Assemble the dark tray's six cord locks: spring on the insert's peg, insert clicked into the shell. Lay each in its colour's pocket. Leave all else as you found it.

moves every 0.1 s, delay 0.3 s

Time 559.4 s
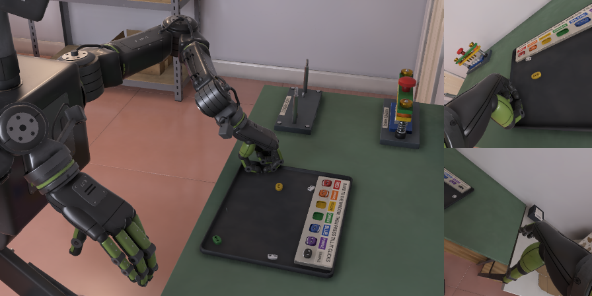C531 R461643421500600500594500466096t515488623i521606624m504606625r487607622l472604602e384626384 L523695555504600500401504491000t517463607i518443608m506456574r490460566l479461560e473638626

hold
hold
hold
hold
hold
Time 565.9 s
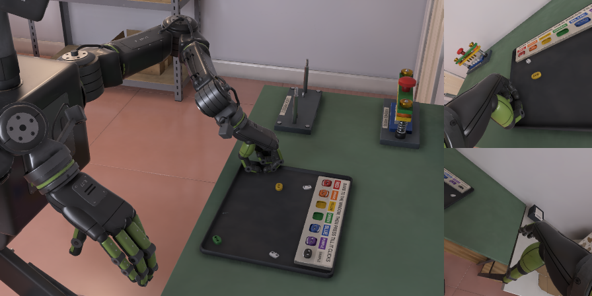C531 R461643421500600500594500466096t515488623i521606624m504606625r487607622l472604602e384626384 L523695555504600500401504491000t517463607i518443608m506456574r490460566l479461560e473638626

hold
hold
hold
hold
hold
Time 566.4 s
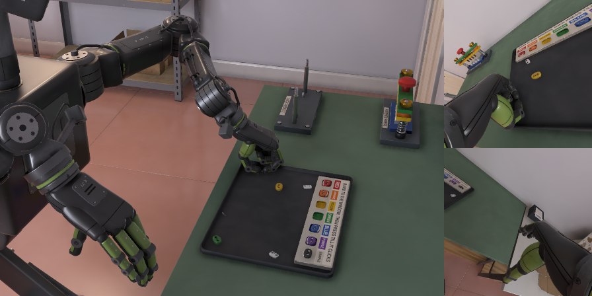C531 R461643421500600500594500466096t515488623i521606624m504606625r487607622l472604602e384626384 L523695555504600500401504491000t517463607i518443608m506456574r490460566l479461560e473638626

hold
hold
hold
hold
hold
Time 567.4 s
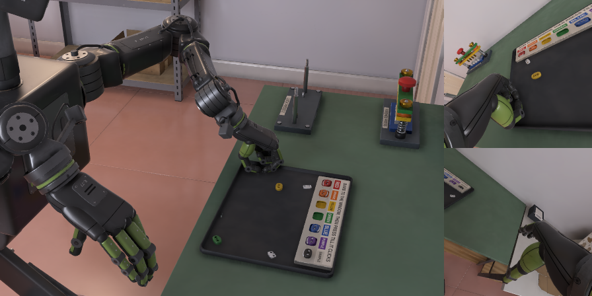C531 R461643421500600500594500466096t515488623i521606624m504606625r487607622l472604602e384626384 L523695555504600500401504491000t517463607i518443608m506456574r490460566l479461560e473638626

hold
hold
hold
hold
hold
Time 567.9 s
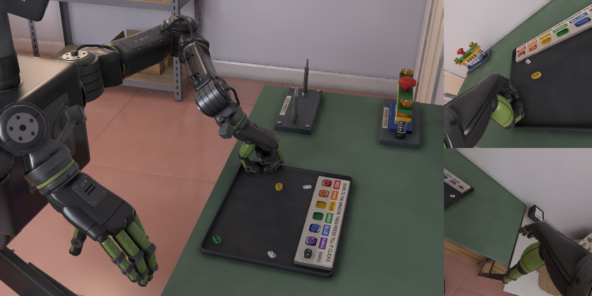C531 R461643421500600500594500466096t515488623i521606624m504606625r487607622l472604602e384626384 L523695555504600500401504491000t517463607i518443608m506456574r490460566l479461560e473638626

hold
hold
hold
hold
hold
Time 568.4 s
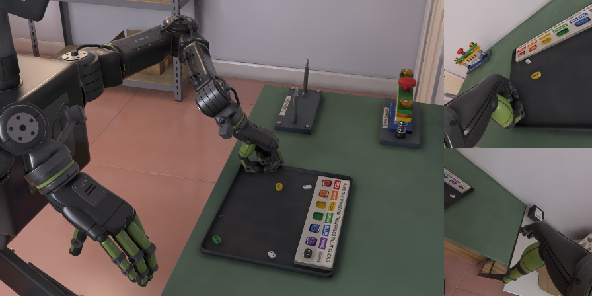C531 R461643421500600500594500466096t515488623i521606624m504606625r487607622l472604602e384626384 L523695555504600500401504491000t517463607i518443608m506456574r490460566l479461560e473638626

hold
hold
hold
hold
hold
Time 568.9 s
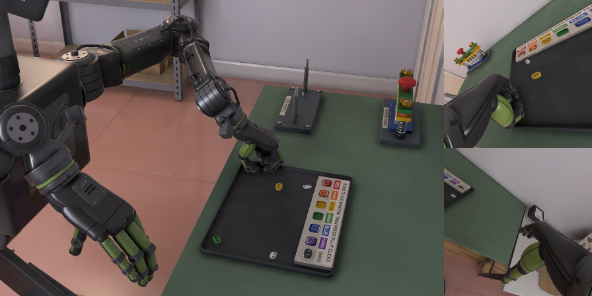C531 R461643421500600500594500466096t515488623i521606624m504606625r487607622l472604602e384626384 L523695555504600500401504491000t517463607i518443608m506456574r490460566l479461560e473638626

hold
hold
hold
hold
hold
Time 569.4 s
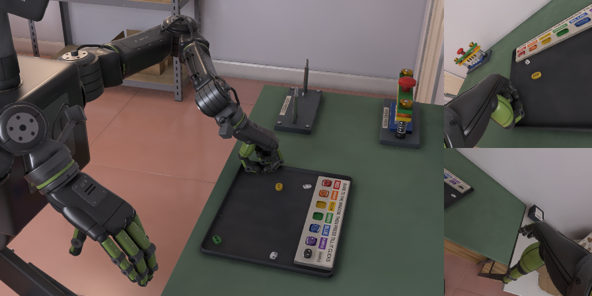C531 R461643421500600500594500466096t515488623i521606624m504606625r487607622l472604602e384626384 L523695555504600500401504491000t517463607i518443608m506456574r490460566l479461560e473638626

hold
hold
L500498500
L500496500500499501500
L500494501
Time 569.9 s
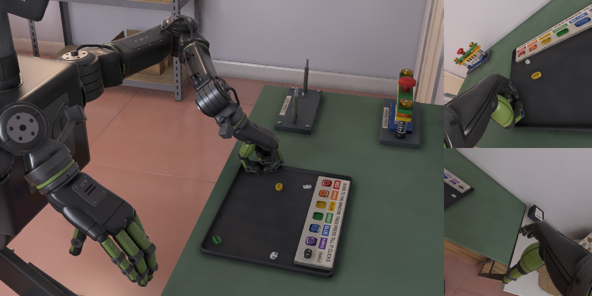C531 R461643421500600500594500466096t515488623i521606624m504606625r487607622l472604602e384626384 L523695555504600500401504491000t517463607i518443608m506456574r490460566l479461560e473638626

L500493503
L499492505
L499493506
L499496504
hold
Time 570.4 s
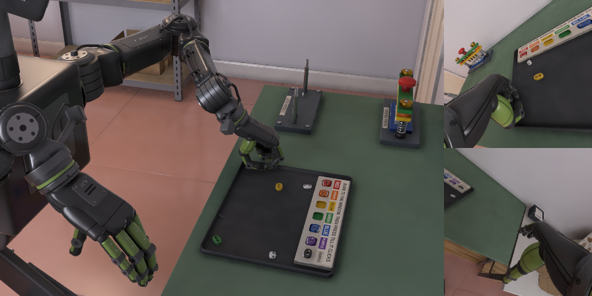C531 R461643421500600500594500466096t515488623i521606624m504606625r487607622l472604602e384626384 L523692556503600500401503490000t517463607i518443608m506456574r490460566l479461560e472637626

hold
hold
hold
hold
hold
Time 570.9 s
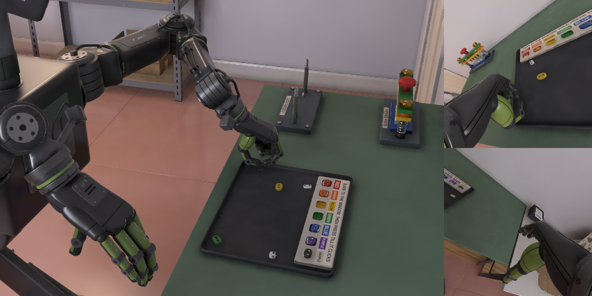C531 R461643421500600500594500466096t515488623i521606624m504606625r487607622l472604602e384626384 L523691557503600500401503490000t517463607i518443608m506456574r490460566l479461560e471637627

hold
hold
hold
hold
hold
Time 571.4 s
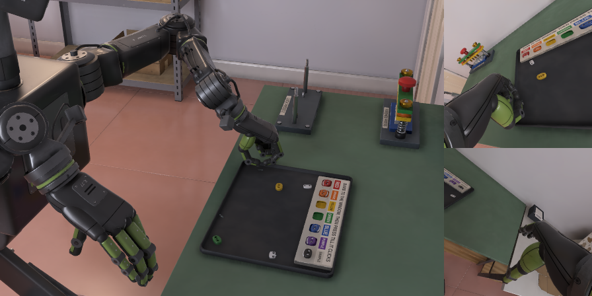C531 R461643421500600500594500466096t515488623i521606624m504606625r487607622l472604602e384626384 L523691557503600500401503490000t517463607i518443608m506456574r490460566l479461560e471637627

hold
hold
hold
hold
hold
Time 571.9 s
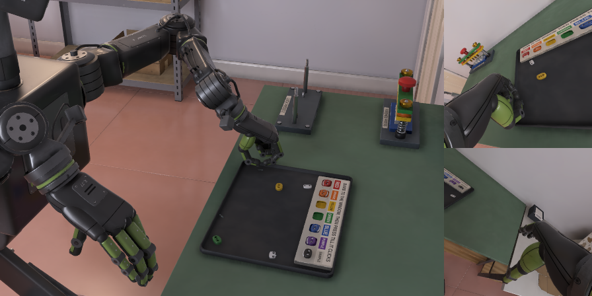C531 R461643421500600500594500466096t515488623i521606624m504606625r487607622l472604602e384626384 L523691557503600500401503490000t517463607i518443608m506456574r490460566l479461560e471637627

hold
hold
hold
hold
hold
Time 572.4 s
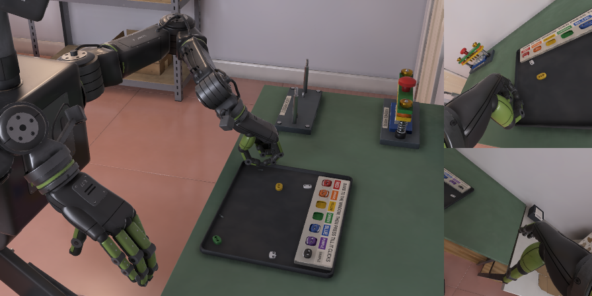C531 R461643421500600500594500466096t515488623i521606624m504606625r487607622l472604602e384626384 L523691557503600500401503490000t517463607i518443608m506456574r490460566l479461560e471637627

L500499500500504500500t500503500i500497500
L500499500500509500500
L499500500499513499500
L499500500499516499500
L499500499500518500500
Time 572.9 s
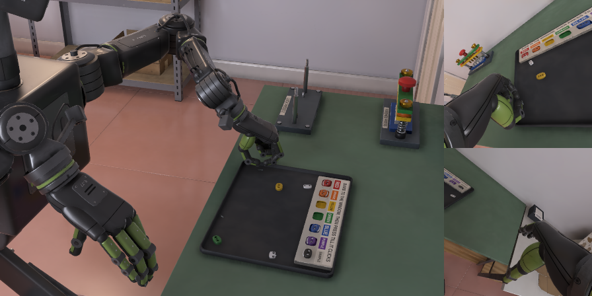C531 R461643421500600500594500466096t515488623i521606624m504606625r487607622l472604602e384626384 L523691557503600500400503496001t517465607i518441608m506456574r490460566l479461560e470637628

L499500499500519500500
L500500499500519499500
L500500499500518499500
L499500499500518500500
L499500499500519500500
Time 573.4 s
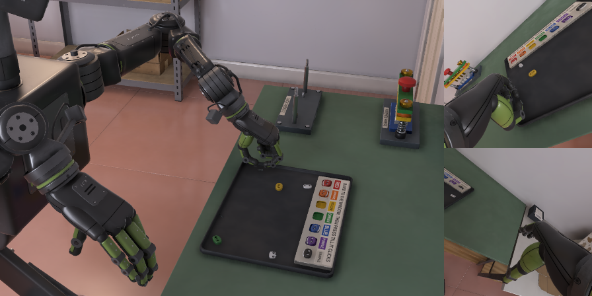C531 R461643421500600500594500466096t515488623i521606624m504606625r487607622l472604602e384626384 L522691557504600499404504529003t517466607i518440608m506456574r490460566l479461560e463638633

L499500499500519500500
L500500499499518499500
L500499499499514499500
L500499500500510500500
L500500500500506500500
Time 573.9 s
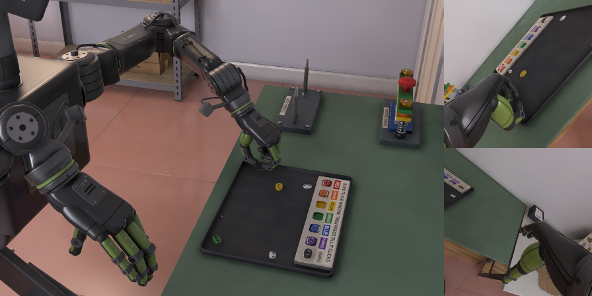C531 R461643421500600500594500466096t515488623i521606624m504606625r487607622l472604602e384626384 L522692556503600497420505560003t517466607i518440608m506456574r490460566l479461560e459639635

hold
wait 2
L499500499
L499501499
L499503499
L500504500
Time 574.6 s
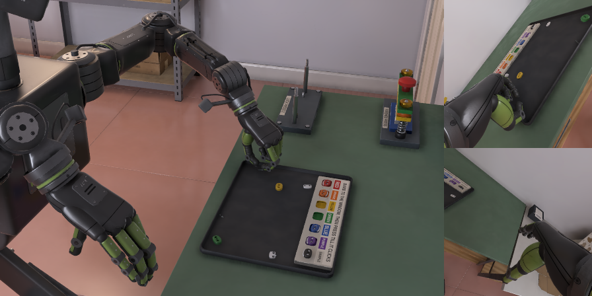C531 R461643421500600500594500466096t515488623i521606624m504606625r487607622l472604602e384626384 L522692556504600496426505567003t517466607i518440608m506456574r490460566l479461560e459639635

L500504500
L500502500501500500500
L500501500
hold
hold
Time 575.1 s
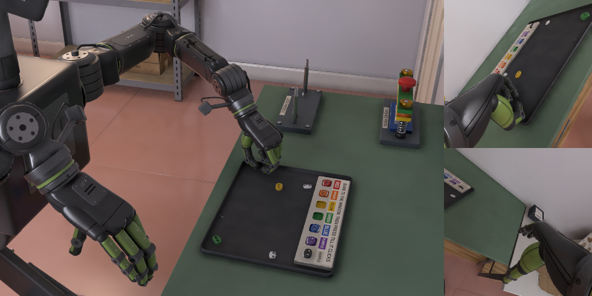C531 R461643421500600500594500466096t515488623i521606624m504606625r487607622l472604602e384626384 L522694556503600496426505567003t517466607i518440608m506456574r490460566l479461560e459639635

hold
hold
hold
hold
Lt500494500i500506500
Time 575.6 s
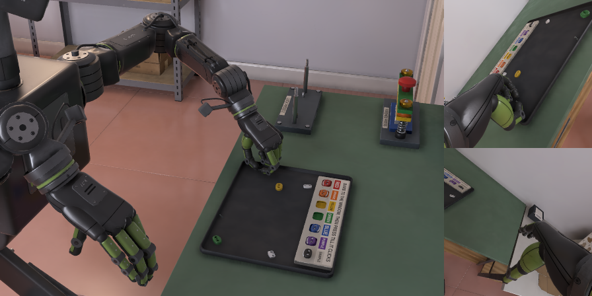C531 R461643421500600500594500466096t515488623i521606624m504606625r487607622l472604602e384626384 L522694556503600497426504567003t517466607i518440608m506456574r490460566l479461560e459639635

hold
Lt500495500
Li501505499
Lt500499500
Lt500497499
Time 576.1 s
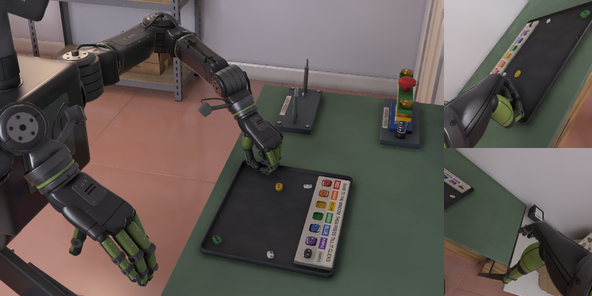C531 R461643421500600500594500466096t515488623i521606624m504606625r487607622l472604602e384626384 L522694556503600497426504567000t517461607i519445609m506456574r490460566l479461560e459639635

Lt500500499
Lt500499498i500502498m500500498r500500498l500500498
Lt501498498i501503498m500500497r500500497
Lm500500497l501500497
Li500502499m500500497r500500497l501500497
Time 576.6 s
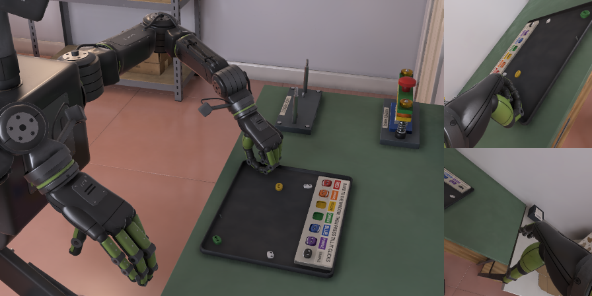C531 R461643421500600500594500466096t515488623i521606624m504606625r487607622l472604602e384626384 L522694556503600497426504567000t517461606i519448608m506456574r490460566l479461560e459639635

Lm500500497r500499498
Lr500499498l500499498
hold
Lm500500499
hold
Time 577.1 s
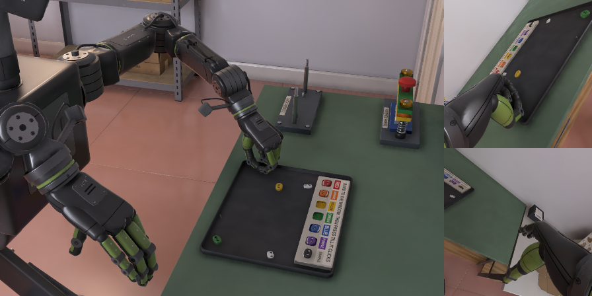C531 R461643421500600500594500466096t515488623i521606624m504606625r487607622l472604602e384626384 L522694556503600497426504567000t518460606i519448607m506456569r490459561l479461556e459639635

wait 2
L500498500
L500496500
L500492500
L500489500
L504490503500500501500t500499500i500501500m500500501r500500501l500500501
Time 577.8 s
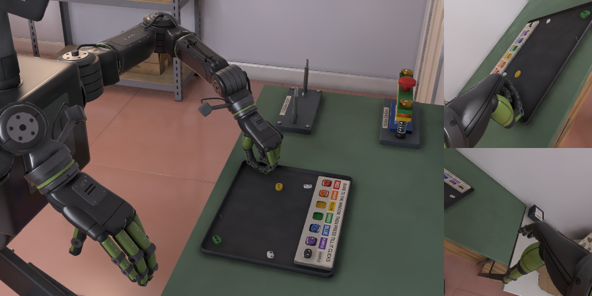C531 R461643421500600500594500466096t515488623i521606624m504606625r487607622l472604602e384626384 L522694556503600497426504567000t518460606i519448607m507456568r490459561l479460555e459639635

L507493507t500501500i500497500m500501503r500500502l500500502
L506496506501499501500t500502500i499495500m500500505r500499503l500500503
Lt500502500m500500505r500500503l500500502
L500499500500500500500m500500502l500500502
Lm500500501
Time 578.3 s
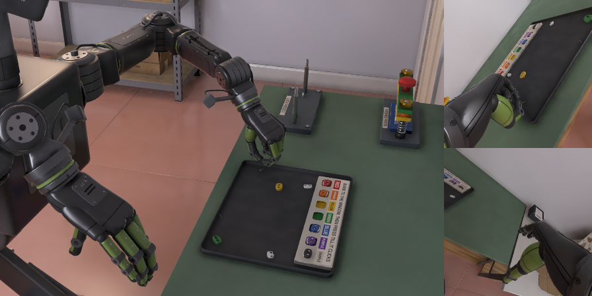C531 R461643421500600500594500466096t515488623i521606624m504606625r487607622l472604602e384626384 L524690558502600497426503567000t518461606i519446607m507457571r490459563l478460557e459639635

Lr500501501
Lr500501501l501501501
hold
Lr500500501
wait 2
L496505496500502499500t500501500
L494510493499503499500
L495509494
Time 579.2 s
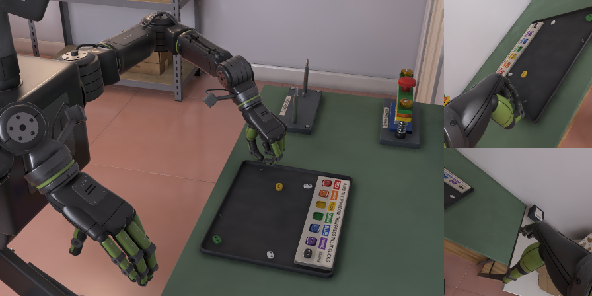C531 R461643421500600500594500466096t515488623i521606624m504606625r487607622l472604602e384626384 L524690558502600497426503567000t518462606i519443607m507456574r490460566l479461560e459639635

L498506497
L499503499
L500502501
L500501501
L500501500
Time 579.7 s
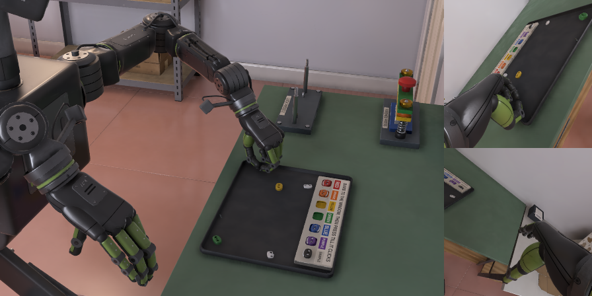C531 R461643421500600500594500466096t515488623i521606624m504606625r487607622l472604602e384626384 L522694556503600497427504569000t517463606i519443607m507456574r490460566l479461560e459639635

hold
hold
hold
Lt500500501
hold
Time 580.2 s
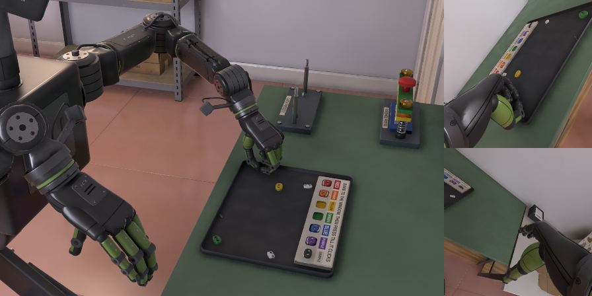C531 R461643421500600500594500466096t515488623i521606624m504606625r487607622l472604602e384626384 L522694556503600497427504569000t518463606i519443607m507456574r490460566l479461560e459639635

L500499500
L500498500
hold
L500498500
hold
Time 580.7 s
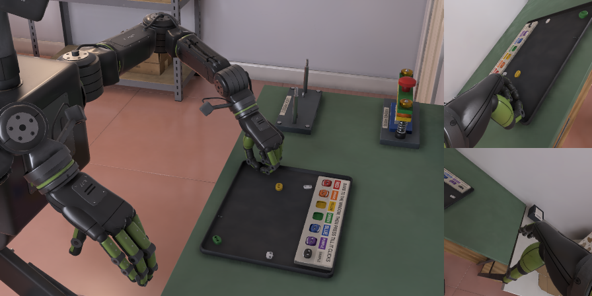C531 R461643421500600500594500466096t515488623i521606624m504606625r487607622l472604602e384626384 L522694556503600497427504569000t518463607i519443607m507456574r490460566l479461560e459639635

Lt500500499
L500499500
hold
hold
hold
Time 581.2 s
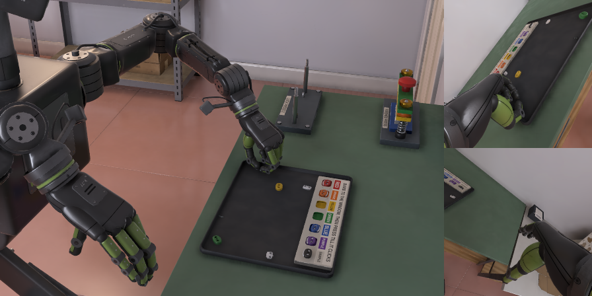C531 R461643421500600500594500466096t515488623i521606624m504606625r487607622l472604602e384626384 L522694556503600497427504569000t518463607i519443607m507456574r490460566l479461560e459639635

L500498500
L500496500
L500493500
L500491500500498500500t500502500i500498500
L503493504500488501500
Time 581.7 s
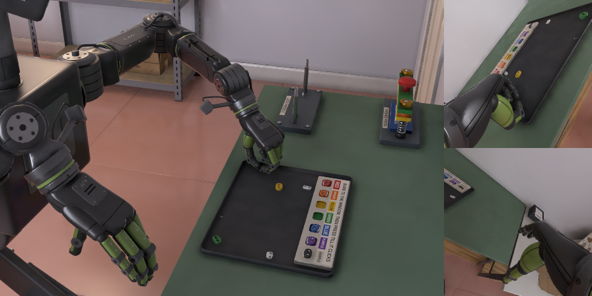C531 R461643421500600500594500466096t515488623i521606624m504606625r487607622l472604602e384626384 L523693556503600497427504569000t518463606i519443607m507456574r490460566l479461560e459639635

L506497508501479501500
L504499506501483500500
L501499502
hold
hold
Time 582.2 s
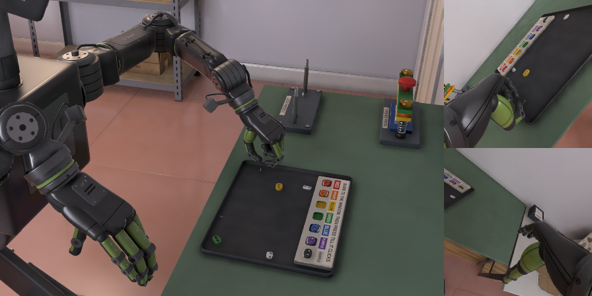C531 R461643421500600500594500466096t515488623i521606624m504606625r487607622l472604602e384626384 L524691558502600498414503551001t518465606i519442607m507456574r490460566l479461560e459639635

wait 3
L499500499500496500500t500498500i500501500
L499500498500492500500t500497499i500502499m500500498r500500498l500500498
L498500497500487500500t500498500i500501500m499500500r500500499l500500499
L497501497500483500500t500498499i500501499m500500498r500500498l500500498
L496501496500482500500m500500498r500499498l500499498
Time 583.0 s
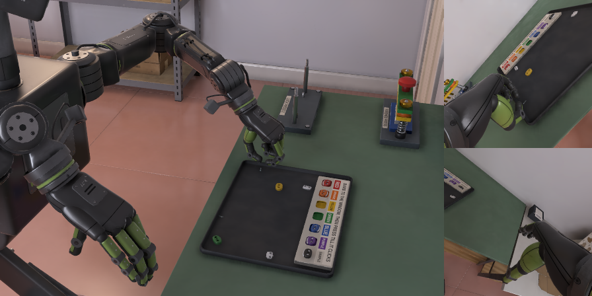C531 R461643421500600500594500466096t515488623i521606624m504606625r487607622l472604602e384626384 L524691558503600498412503547000t518464606i519442607m507456574r490460566l479461560e460639635

L497501496500482499500i500501500m500500497r500500497
L498500497500485499500m500500497r500500497l500499498
L499500498500489500500r500500498
L499500499500494500500t500501501m500500504r500500504l500501503
Li500499501m500499503r500500502l500500502
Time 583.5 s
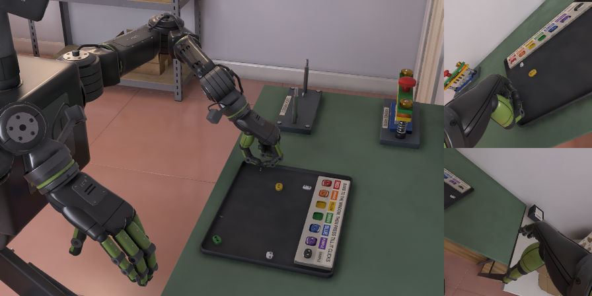C531 R461643421500600500594500466096t515488623i521606624m504606625r487607622l472604602e384626384 L523692557504600499402504518000t518462605i519444607m506456570r490459563l479460557e465639631

Lm500500502r500500502l500500502
Lt500501501m500500502r500500502l500500501
hold
L500501500
L500502500
L499503500l501501501
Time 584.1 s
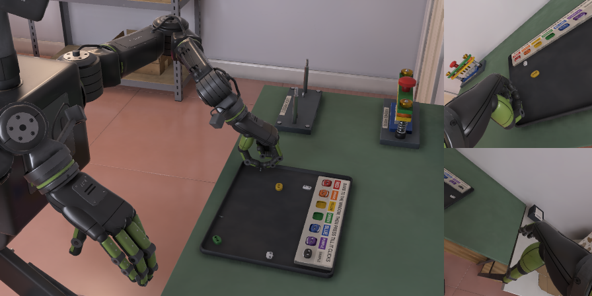C531 R461643421500600500594500466096t515488623i521606624m504606625r487607622l472604602e384626384 L523692557504600499401504511000t518463606i519443608m507456573r490460565l478460559e466639631

L499504500
L500503500
L500502500
L500501500
hold
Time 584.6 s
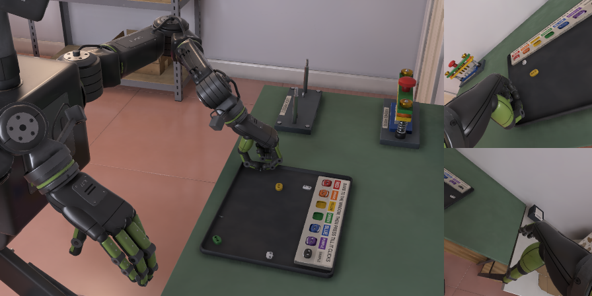C531 R461643421500600500594500466096t515488623i521606624m504606625r487607622l472604602e384626384 L522694557504600499401504511000t518463607i519443608m507456574r490460566l479461560e466640631

L500500500
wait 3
Lt500495500i500505500
hold
Li501505500
Lt500500499i500501499
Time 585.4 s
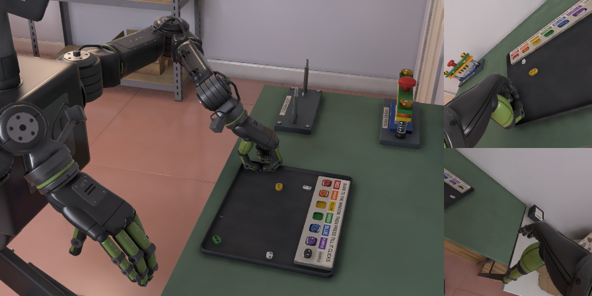C531 R461643421500600500594500466096t515488623i521606624m504606625r487607622l472604602e384626384 L523695557504600499401504511000t518463607i519443608m507456574r490460566l479461560e467640631

Lt500499498i500503498m500500498r500500498l500499498
Lm500500497r500500497l500500498
Lt500498499m500500497l500500497
Lm500500497r500500497l500500497
Lm500500497
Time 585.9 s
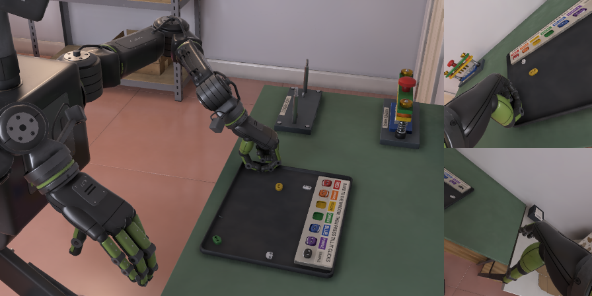C531 R461643421500600500594500466096t515488623i521606624m504606625r487607622l472604602e384626384 L523695557504600499401504511000t518460606i519447608m507456573r490460565l479461559e467640631

L500498500r499499498l500499498
L500497500
L500494500
L500490500
L499490500
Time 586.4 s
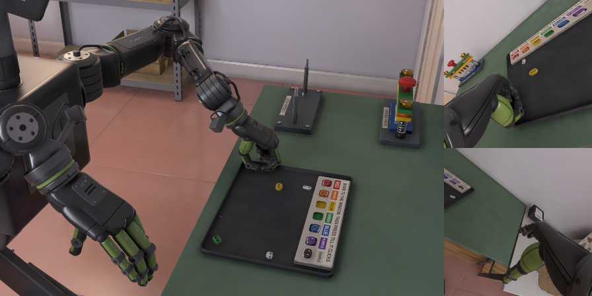C531 R461643421500600500594500466096t515488623i521606624m504606625r487607622l472604602e384626384 L523694557504600499401504511000t518460606i519447608m507456569r490459561l478460555e467640631

hold
hold
hold
L503498496500506500500
L505495492500513500500
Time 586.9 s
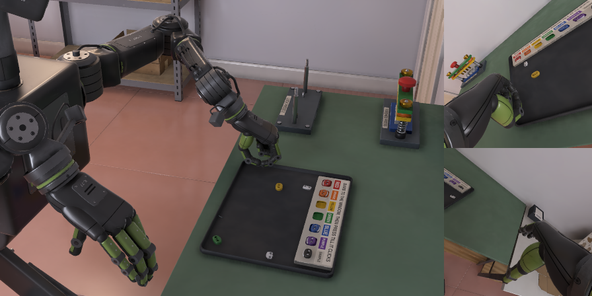C531 R461643421500600500594500466096t515488623i521606624m504606625r487607622l472604602e384626384 L522691557504600499401504511000t518460606i519447608m507456569r490459561l478460555e466639631

L507493487500521500500
L509492484500528500500
L511492482500531500500
Re500500500 L512492481500532499500e509495494
L511494481500532499500
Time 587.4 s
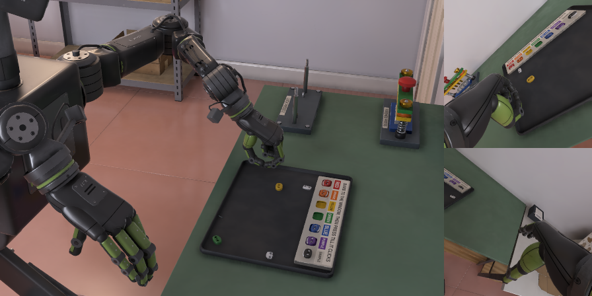C531 R461643421500600500594500466096t515488623i521606624m504606625r487607622l472604602e384626384 L525689551503600498408504539000t518460606i519447608m507456569r490459561l478460555e467639630

L511497482500531499500
L511500482500531500500
L511501481500532500500
L510503481500532499500
L510505481500532499500
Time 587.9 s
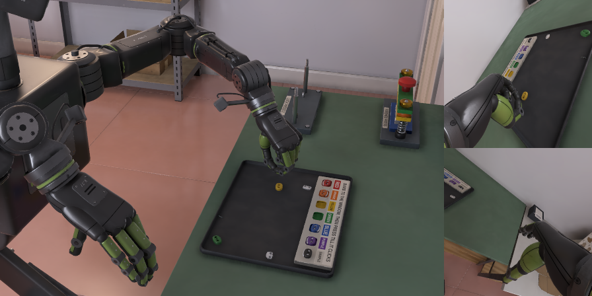C531 R461643421500600500594500466096t515488623i521606624m504606625r487607622l472604602e384626384 L531687541502600496445504584000t518460606i519447608m507456569r490459561l478460555e474638624

L510507481500532500500
L510507482500531500500e526505465
L508506486500525499500
L505504490500517499500
L502505496500509500500
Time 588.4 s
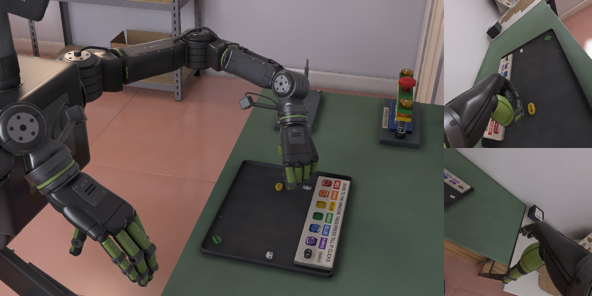C531 R461643421500600500594500466096t515488623i521606624m504606625r487607622l472604602e384626384 L537690531499600495501505600000t518460606i519447608m507456569r490459561l478460555e488641609

L500506500
L499505501
L499504500
hold
L500501500
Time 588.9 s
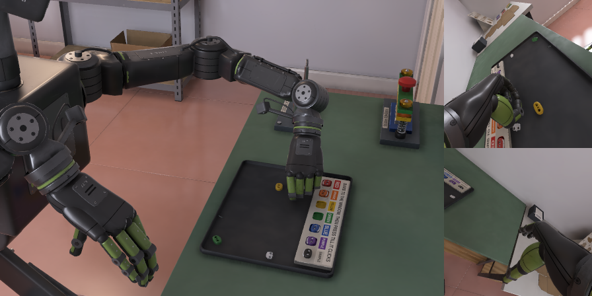C531 R461643421500600500594500466096t515488623i521606624m504606625r487607622l472604602e384626384 L538693528499600495518505598000t518460606i519447608m507456569r490459561l478460555e491643602

L499501501
hold
hold
hold
L500499500
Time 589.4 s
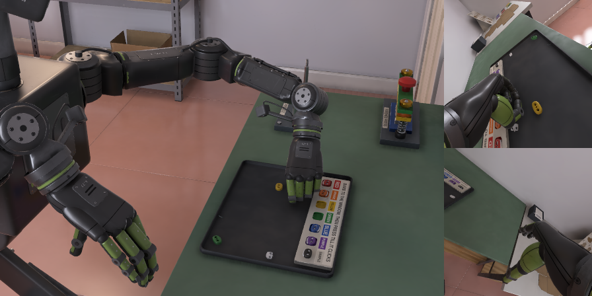C531 R461643421500600500594500466096t515488623i521606624m504606625r487607622l472604602e384626384 L538694528499600495518505598000t518460606i519447608m507456569r490459561l478460555e491644602

hold
hold
hold
hold
hold
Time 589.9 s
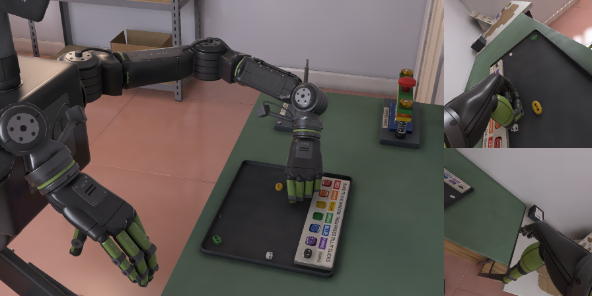C531 R461643421500600500594500466096t515488623i521606624m504606625r487607622l472604602e384626384 L539694528499600495518505598000t518460606i519447608m507456569r490459561l478460555e491644602

Lt500499499i500501499
Lt500499500i500501500
Lt500502500i500498500
Lt500504500i500496500
hold
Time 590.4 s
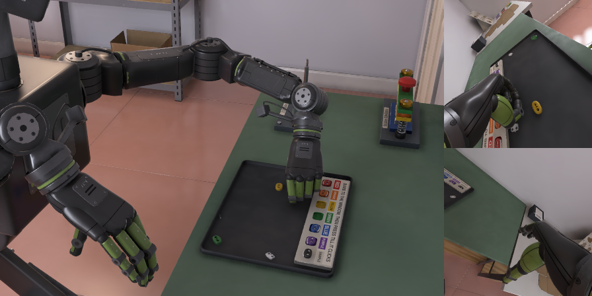C531 R461643421500600500594500466096t515488623i521606624m504606625r487607622l472604602e384626384 L539694528499600495518505598000t518460606i519447608m507456569r490459561l478460555e491644602

Li499496500m500500502r500500502l500500502
Lm500500504l501501502
Lm500500504l501501503
Lr500500502
Lm500500502r500500502l500500502
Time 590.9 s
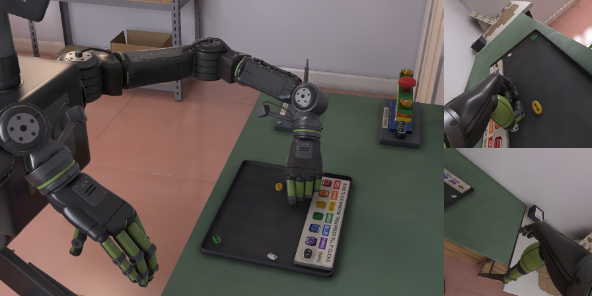C531 R461643421500600500594500466096t515488623i521606624m504606625r487607622l472604602e384626384 L539694528499600495518505598000t517464606i518442608m507456570r490459563l478460556e491644602

hold
hold
hold
hold
hold
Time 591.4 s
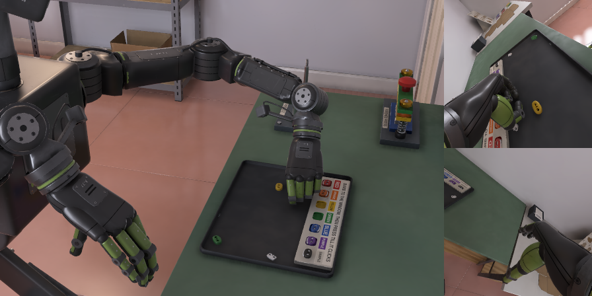C531 R461643421500600500594500466096t515488623i521606624m504606625r487607622l472604602e384626384 L539694528499600495518505598000t517464606i518442608m507457574r490459565l478461559e491644602

hold
hold
L499497501
L499495501
L499492500
